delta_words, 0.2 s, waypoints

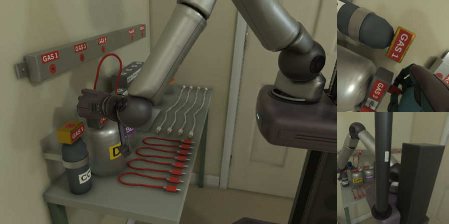R -205 288 674, -10 26 96, -99 -2 -10, 1, tips 15 38 104, 18 61 109, 6 46 62, -10 43 56, -22 42 51. Base. Camera 508, 0 41 91, 100 0 0

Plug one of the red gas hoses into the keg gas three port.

R left 1 down 3 near 2 tipright 1 close 1t505507497i504484493m500500498r500501499l500501499
